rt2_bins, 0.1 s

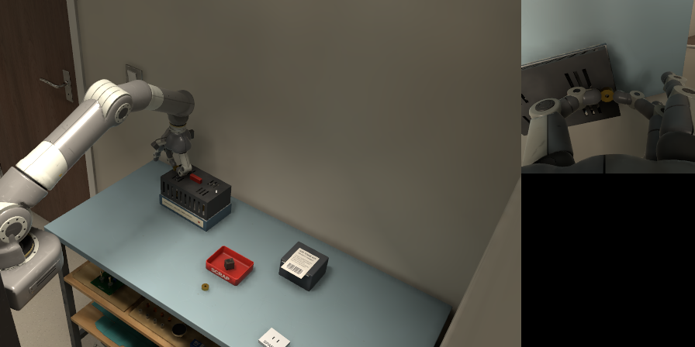R 760 -89 138, 2 5 -100, 51 86 5, 17, tips 0 -23 157, 30 97 175, 0 18 159, -30 97 175. Base. Camera -629 -861 1272, 77 25 -58, 37 -93 9

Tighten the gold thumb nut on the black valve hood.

0 128 128 128 128 128 90 251 128 128 128 128 128 128 128 128 128 128 128 128 128 128 128
